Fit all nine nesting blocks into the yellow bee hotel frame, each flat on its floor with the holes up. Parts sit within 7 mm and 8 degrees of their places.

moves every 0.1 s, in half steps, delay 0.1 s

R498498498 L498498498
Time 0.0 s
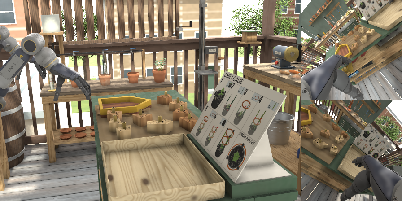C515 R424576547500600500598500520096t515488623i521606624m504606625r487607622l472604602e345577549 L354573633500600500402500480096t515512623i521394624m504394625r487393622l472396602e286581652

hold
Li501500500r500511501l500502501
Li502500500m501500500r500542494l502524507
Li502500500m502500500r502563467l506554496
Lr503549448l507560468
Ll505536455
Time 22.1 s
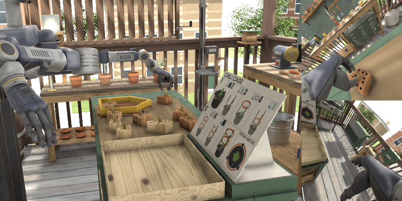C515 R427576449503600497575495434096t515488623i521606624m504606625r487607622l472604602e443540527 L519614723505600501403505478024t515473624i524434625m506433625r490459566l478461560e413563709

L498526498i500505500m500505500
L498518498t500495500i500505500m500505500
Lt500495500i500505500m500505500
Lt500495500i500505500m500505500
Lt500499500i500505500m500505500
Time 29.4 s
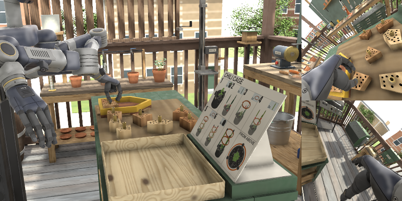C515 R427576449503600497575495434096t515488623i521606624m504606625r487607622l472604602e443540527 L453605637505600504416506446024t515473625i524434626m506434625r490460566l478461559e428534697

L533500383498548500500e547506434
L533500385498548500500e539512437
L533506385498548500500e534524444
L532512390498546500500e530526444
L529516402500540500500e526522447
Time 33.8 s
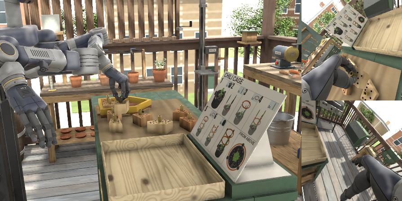C515 R427577449503600497575495434096t515488623i521606624m504606625r487607622l472604602e443540527 L462594609505600498410505543008t515465624i524442625m506442625r490458557l478458551e429532695

L474498604500544500500
L475500597500542500500
L477500597500540500500
L477500597500542500500e395576532
L472500606502546500500e413588514
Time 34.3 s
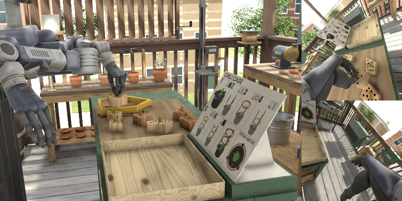C515 R427576449503600497575495434096t515488623i521606624m504606625r487607622l472604602e443540527 L455594637503600496433505574008t515465624i524442625m505442625r490458556l478458551e392542720

L467500617502552500500e428570502
L466500623500554500500e443542498
L466500623500556502500e470524497
L468500622502556502500e492510499
L468500622502554502500e504488502
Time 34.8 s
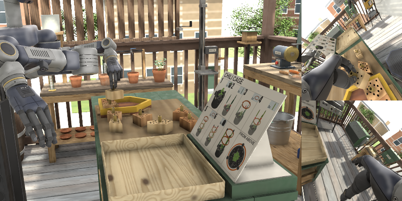C515 R427576449503600497575495434096t515488623i521606624m504606625r487607622l472604602e443540527 L447594669502600494476506597008t515465624i524442625m505442625r490458556l478458551e372559721

L466500623502554502500e515472504
L466500621504554502500e523472503
L470500606504548504500e527464503
L476502589502540504500e527446503
L483516562502530504500e525452503
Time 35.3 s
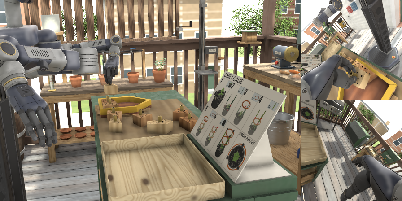C515 R427576449503600497575495434096t515488623i521606624m504606625r487607622l472604602e443540527 L439594700500600494521506597008t515465624i524442625m505442625r490458556l478458551e374554722

L488526540504520502500e518470500
L492526519e514484500
L497520506e506492499
L498510500e504494500
hold
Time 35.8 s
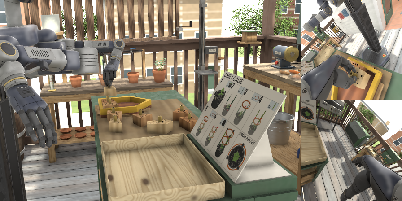C515 R427577449503600497575495434096t515488623i521606624m504606625r487607622l472604602e443540527 L437600708498600495533505594008t515465624i524442625m505442625r490458556l478458551e377546722

hold
hold
hold
L498498498
L498498496
Lt500490497m501504498r500499499
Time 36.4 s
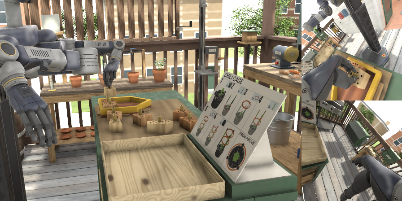C515 R427576449503600497575495434096t515488623i521606624m504606625r487607622l472604602e443540527 L437600708498600495533505594008t515465624i524442625m505442625r490458556l478458551e377546722

L498498496
hold
hold
L496504498
L496510498500498500500
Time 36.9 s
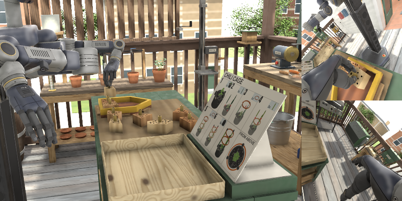C515 R427576449503600497575495434096t515488623i521606624m504606625r487607622l472604602e443540527 L437600708498600495533505594008t514465624i524442625m507441625r490457556l478458551e377546722

L496512498
L496514498
L496526498
L494534499e500512500
L490532497
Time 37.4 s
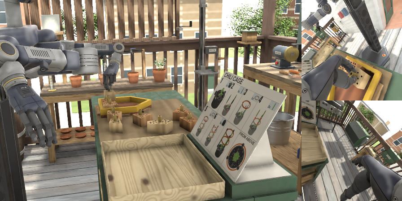C515 R427576449503600497575495434096t515488623i521606624m504606625r487607622l472604602e443540527 L437605708498600495532505595008t514465624i524442625m507441625r490457556l478458551e376549722

L484526498
L480522498
L480520498
L484514498
L490510497
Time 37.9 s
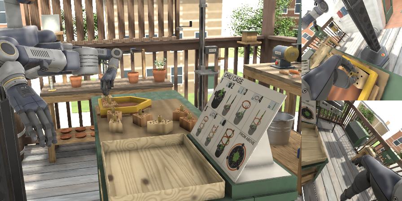C515 R427576449503600497575495434096t515488623i521606624m504606625r487607622l472604602e443540527 L433613707498600495532505595008t514465624i524442625m507441625r490457556l478458551e373552722

L496506498
L498504498t502489497
L498502498
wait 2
Lt501494498i499503499m500502499
L496498498t500499500i500500501m500500501
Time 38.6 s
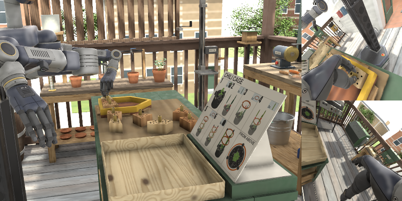C515 R427576449503600497575495434096t515488623i521606624m504606625r487607622l472604602e443540527 L432615707498600495532505595009t515466624i524442626m507441625r490457556l478458551e372553722

Lt500501500i500498500m500498500
Lt500502500i500497500m500497500
L498492500t500503499i500496499m500496499
L498482500t501506500i500494500m500494500r500501502l500501501
L498468498i500495500m500496500r500504503l501502505e498482500
L500460496t500503500r500501505l500501503e496472500
L502460484t500501500m500499500r500501503l501502503
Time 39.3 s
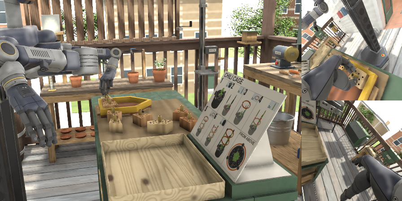C515 R427576449503600497575495434096t515488623i521606624m504606625r487607622l472604602e443540527 L432611707498600495532505595022t515472624i524435625m507435625r490459558l478459553e371551722

L506468467500502500500i500499500r499499505l501502503
L513480442500504500500
L519494419500506500500r500499503e524498501
L525498399500508500500r500500502l500500501e536498500
L527498384500508500500l500500501e548504498
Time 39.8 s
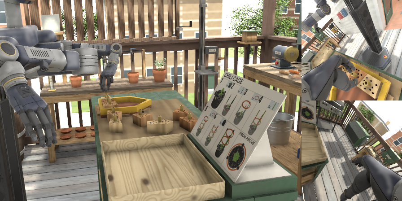C515 R427576449503600497575495434096t515488623i521606624m504606625r487607622l472604602e443540527 L435605695498600496535505594024t515473624i524434625m507434625r490459564l479462558e374548722

L528500378500508498500e558508495
L528498378498508498500r500501501l500499501e569506490
L528498378498508500500e579510485
L528500378498508500500e586510478
L528500380498508498500e591508469
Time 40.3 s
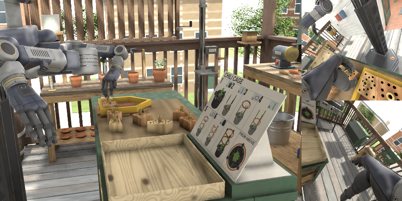C515 R427576449503600497575495434096t515488623i521606624m504606625r487607622l472604602e443540527 L443604662497600496542505591024t515473624i524434625m507434625r490460566l478461559e391549720

L528500380500510498500e598506459
L528506380500510500500e601508448
L529510382498508500500e596508441
L524518397498506498500e583512438
L518520415500506498500e564516444
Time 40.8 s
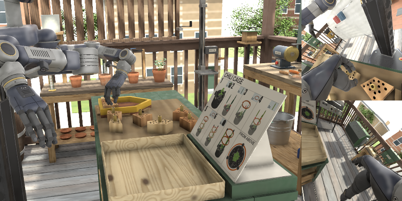C515 R427577449503600497575495434096t515488623i521606624m504606625r487607622l472604602e443540527 L452606629497600496550505586024t515473624i524434625m507434625r490460566l478461559e418551708

L513516442e544510459
L508510465498502498500
L502506486
hold
hold
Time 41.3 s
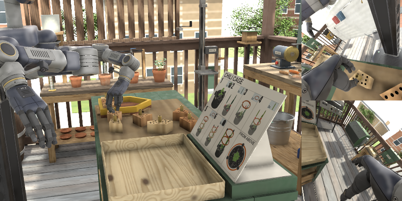C515 R427577449503600497575495434096t515488623i521606624m504606625r487607622l472604602e443540527 L455610614497600496553505585024t515473624i524434625m507434625r490460566l478461559e428553698

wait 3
L498498502
hold
L498500502
L498500502
hold
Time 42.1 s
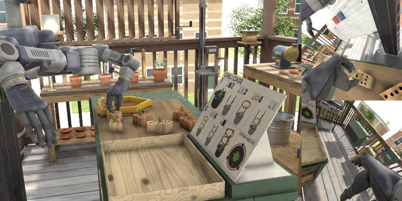C515 R427577449503600497575495434096t515488623i521606624m504606625r487607622l472604602e443540527 L455610615497600495553505585024t515473624i524434625m507434625r490460566l478461559e428553698

hold
L498510500
L498524500
L498532500
L498534500t500496500i500504500m500503500e503514494
L498528500t500495500m500504500
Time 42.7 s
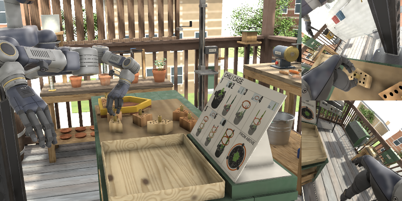C515 R427577449503600497575495434096t515488623i521606624m504606625r487607622l472604602e443540527 L456614615497600495553505585024t515473624i524434625m507434625r490460566l478461559e428556698

L498518500t500495500i500505500m500504500
Lt500496500i500505500m500504500
Lt500496500i500505500m500504500
Lt500496500i500503500m500504500
Lt500501500i500499500m500505500
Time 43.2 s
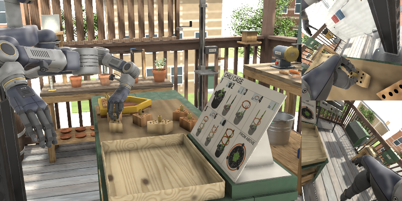C515 R427577449503600497575495434096t515488623i521606624m504606625r487607622l472604602e443540527 L456619615497600495553505585011t515466624i524441626m507440625r490460566l478461559e428558697

Lt500498499i499502499m500501499
Lt501493498i499505499m499501499r500500499l501500499
Lt501490498i499505499m499501499r500500497l501500497
Lt501491498m500502499
L496490500i499505498m500503499r500500497l501500497
L496478500500498500500r500500497
L499456506500492500500i499506498l501499498
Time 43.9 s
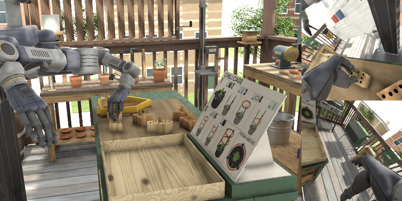C515 R427577449503600497575495434096t515488623i521606624m504606625r487607622l472604602e443540527 L455618615497600495553505585008t515465624i524441626m506442625r490460563l479461556e428558698

L499436512500484500500r500500497l500500498e486462520
L499426522500470500500t501491497l500500498e470454534
L498426532500456500500t501490497i499507498m500503499r500499497l500500498e451458546
L497444541500446500500t501489497l500499498e437462549
L497468545500438500500m500504498r500499498e425466551
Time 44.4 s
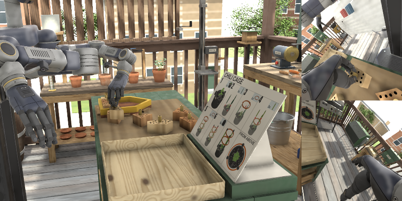C515 R427576449503600497575495434096t515488623i521606624m504606625r487607622l472604602e443540527 L456602619498600495532505594008t515464624i524441626m506442625r490460559l479460553e421548705

L499486546500434500500r500499499l500499499e419470548
L499496546500434500500i498508497l500499499e422466537
L499498544498436500500e425460529
L499498544498436500500m500503499r499499499l500499500e430448518
L499498546500434500500e435452512
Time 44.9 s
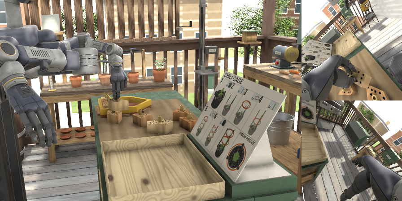C515 R427576449503600497575495434096t515488623i521606624m504606625r487607622l472604602e443540527 L456598632501600495472505596007t514464624i524442625m506443624r490459557l478459551e399538717

L499498546502434500500e443474509
L497498545500434500500e447488508
L499498544500434500500e456490505
L499498544500434500500e468502504
L501498544500434500500e478506504
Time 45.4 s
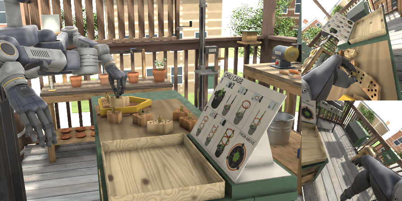C515 R427576449503600497575495434096t515488623i521606624m504606625r487607622l472604602e443540527 L456598645504600497421505562007t514464624i524442625m506442625r490458556l478458551e383530720

L501498546500432500500
L501500546500432500500
L501498546500434500500t503489496r500499499
L501498546500434500500
L499498544502434500500e540498493
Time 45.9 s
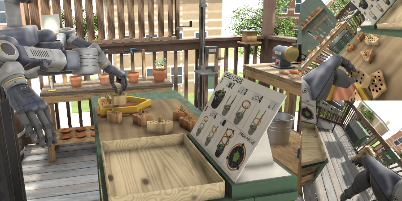C515 R427576449503600497575495434096t515488623i521606624m504606625r487607622l472604602e443540527 L457598657505600499400505503007t514464624i524442625m506442625r490458556l478458551e380533720

L499498544502432500500e547492493
L501500544500432500500e551496490
L501500544500434500500e551498488
L499500544500434502500e551498486
L499500544500436502500e549500484
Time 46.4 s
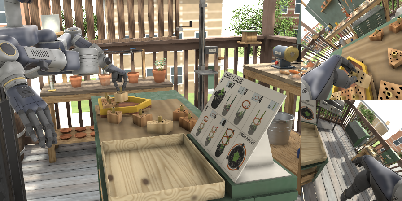C515 R427577449503600497575495434096t515488623i521606624m504606625r487607622l472604602e443540527 L457598669505600502414505449007t515464624i524441626m506442625r490457556l478458551e390532719

L498500538502444500500e541502487
L500504532502452500500e535506490
L499510522500466500500e525502491
L497514512500480500500e519498492
L497508506e511494493
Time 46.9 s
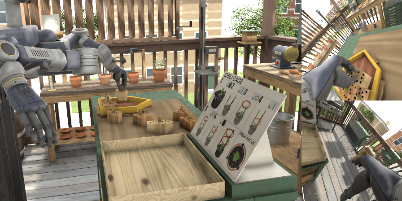C515 R427576449503600497575495434096t515488623i521606624m504606625r487607622l472604602e443540527 L458599680503600504454505412007t515464624i524441626m506442625r490457556l478458551e399533716

hold
L498498500500500500500
hold
L498500500500498500500
L498504498502494502500
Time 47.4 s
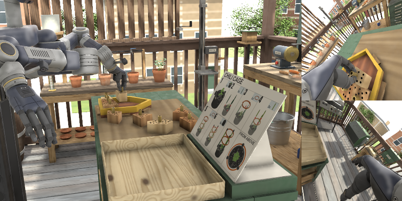C515 R427576449503600497575495434096t515488623i521606624m504606625r487607622l472604602e443540527 L457600680503600505457505410007t515464624i524441626m506442625r490457556l478458551e400532715

L498508498506490501500
L498510498504492500500
L498514500
L498524500
L496534498
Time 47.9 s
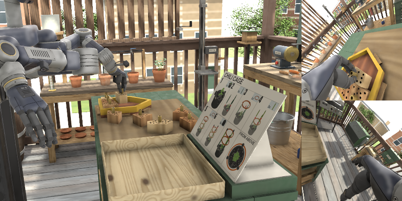C515 R427577449503600497575495434096t515488623i521606624m504606625r487607622l472604602e443540527 L457603680502600507462507408007t515464624i524441626m506442625r490457556l478458551e404534714

L496534496500500500500
L495528494e513514494
L495524493e513512494
L495520494e511514495
L496514496e508510497
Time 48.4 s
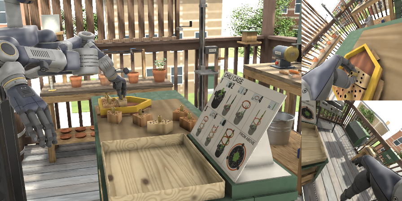C515 R427577449503600497575495434096t515488623i521606624m504606625r487607622l472604602e443540527 L457612679502600507463507408007t515464624i524441626m506442625r490457556l478458551e407539714

L496508498e506504497
L498506498
L498504498
L498502500
hold
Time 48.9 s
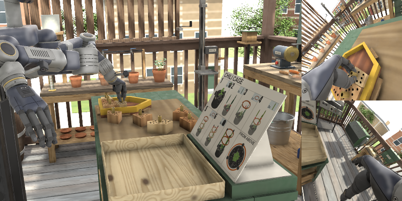C515 R427576449503600497575495434096t515488623i521606624m504606625r487607622l472604602e443540527 L457615679502600507462507408007t515464624i524441626m506442625r490457556l478458551e408541713

Lt502490497i497509497
hold
Lt502492498i498507498m500502499
Lt501497499i500502499m500501500
L498498498t500501500i501499500m500499500
L498496498t500502500i501498500m500498500
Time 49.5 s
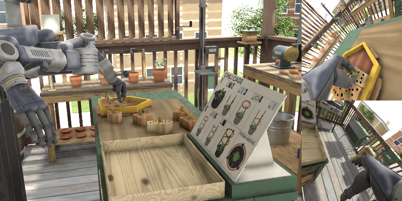C515 R427576449503600497575495434096t515488623i521606624m504606625r487607622l472604602e443540527 L457615679502600507462507408008t515465624i524441626m506442625r490457556l478458551e408541713

Lt500503500i500497500m500496500
L498490500t500504500i500496500m500496500
L496482500t500506500i500495500m500494500r500502504l501502503
L496470500i500496500r500501504l500501502
L500462500r500502507l500502505
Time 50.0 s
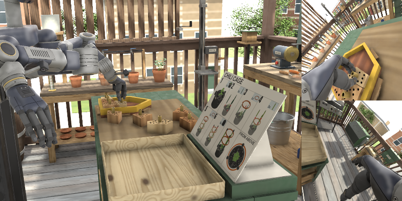C515 R427576449503600497575495434096t515488623i521606624m504606625r487607622l472604602e443540527 L457613679502600507462507408017t515469624i524436626m506438625r490457556l478458551e408540713

L513462494500504500500
L531468486500508500500r500500503e515482490
L556482477500516500500r500500502l501500502e532486480
L579494469498522500500r500500502e545496471
L600498460498526500500r500500502l501500502e554504466
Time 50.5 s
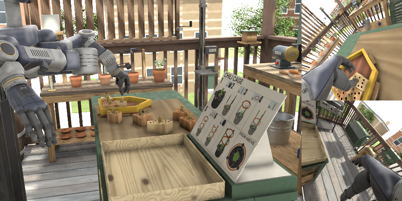C515 R427576449503600497575495434096t515488623i521606624m504606625r487607622l472604602e443540527 L461605677502600507458507409024t515472624i524433626m506434625r490459563l478461557e410535711

L613500453500532500500e560508459
L617500450500534500500r500500501l500500501e559512455
L619498452498534498500l500500501e555514453
L619498452498534498500e551514452
L619500452498534498500e552520446
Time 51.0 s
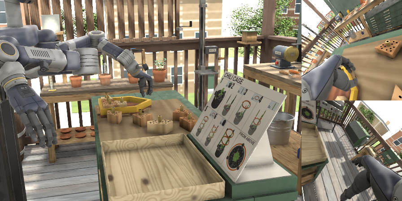C515 R427576449503600497575495434096t515488623i521606624m504606625r487607622l472604602e443540527 L491605665502600506435506424024t515473624i524433626m506434625r490459566l479461559e426537700

L619504452498532498500e551526440
L618510454500532498500e549528434
L602518458500530498500e541534437
L585522466500524496500e535534440
L558518477500516496500
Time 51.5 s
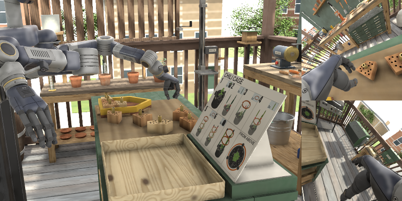C515 R427577449503600497575495434096t515488623i521606624m504606625r487607622l472604602e443540527 L527607650503600503413504450024t515473624i524433626m506434625r490460566l478461560e439544683

L533512488500510498500
L514506496
hold
hold
hold
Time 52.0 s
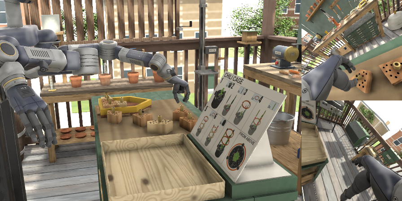C515 R427577449503600497575495434096t515488623i521606624m504606625r487607622l472604602e443540527 L536610647504600503410505458024t515473624i524433626m506434625r490460566l478461560e443548676

L498512500498500498500
L498524500
L498532502
L498534500t500496500i499506499m500504500
L496526500t500495500
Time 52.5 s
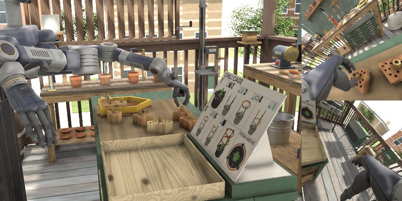C515 R427577449503600497575495434096t515488623i521606624m504606625r487607622l472604602e443540527 L536616647505600502410505457024t515472624i524433626m506434625r490460566l478461560e443550676

L496518500i500506500m500504500
Lt500496500i500504500m500505500
Lt500496500i500504500
L498498502t500496500i500505500m500505500
Lt500499500i500501500m500501500
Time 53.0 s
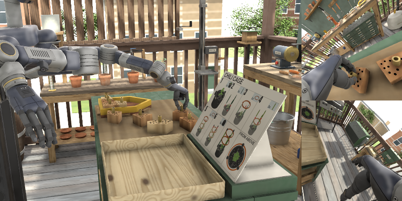C515 R427577449503600497575495434096t515488623i521606624m504606625r487607622l472604602e443540527 L536619647505600502410505458011t515467624i524441625m506440625r490460566l478461560e443553676

Lt501495498i499501499m500502499r500500499l500500499
Lt501490497i499503499m500503498r500500497l501500497
Lt501488496i499505498m500505497
L496496500t501490497r500500497l501499497
L496488500t501489497i499506498m499506498r500500497
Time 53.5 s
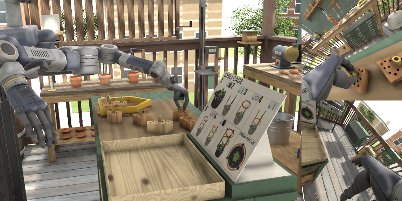C515 R427577449503600497575495434096t515488623i521606624m504606625r487607622l472604602e443540527 L536619647505600502410505457008t515465624i524442625m507441625r490460563l479461557e443553676

L496476502500502500500l500500498
L487454508500506500500r500500497l500500498e490472521
L472436515500512500500e481460544
L451424530500522500500r500499497l500499498e464456569
L432426542500532500500e442456589
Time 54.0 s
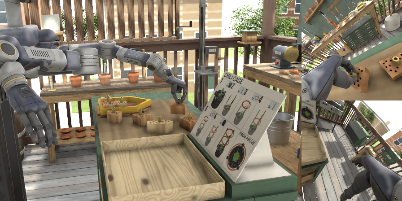C515 R427577449503600497575495434096t515488623i521606624m504606625r487607622l472604602e443540527 L532608649505600502407505464007t515465624i524443625m506442625r490460559l479460554e440547681

L415452552500542500500
L404482557500548500500r500499498l500499498
L400498560498550502500e394506593
L400500560498550502500e388512579
L402498560498550500500r500499499e387520565
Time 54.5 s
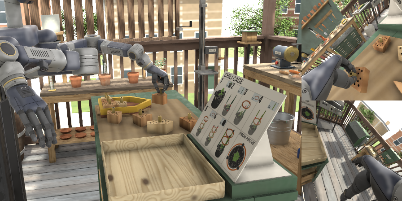C515 R427576449503600497575495434096t515488623i521606624m504606625r487607622l472604602e443540527 L508600664505600500400505504007t515465624i524443625m506442625r490458556l478458551e417542708

L400500560498550500500
L400500560500550500500
L404498557500550500500
L415498550498544500500e419540513
L430498540498536500500
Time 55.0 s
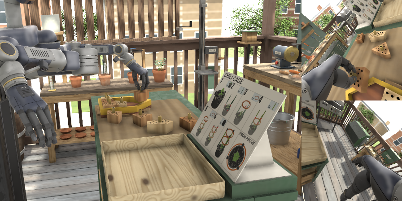C515 R427576449503600497575495434096t515488623i521606624m504606625r487607622l472604602e443540527 L482600680505600498413506548007t515465624i524443625m506442625r490457556l478458551e386551721

L451498528500526502500
L470500518500516502500
L485500508498508500500
Lt500490496m500506497
hold
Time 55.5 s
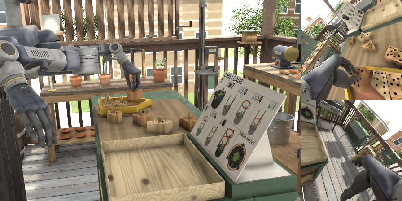C515 R427576449503600497575495434096t515488623i521606624m504606625r487607622l472604602e443540527 L472600685505600496422506563007t515465624i524443625m506442625r490457556l478458551e376556722

hold
L498504498504504500500
L496510496506510497500
L496512496
L496514498500502498500
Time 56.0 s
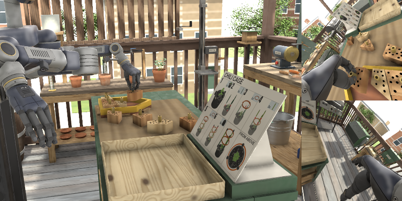C515 R427576449503600497575495434096t515488623i521606624m504606625r487607622l472604602e443540527 L472602685505600498425505566007t515465624i524444625m506442625r490457556l478458551e376557721

L498524498
L498534496e498512498
L497534494
L497528490
L496522486
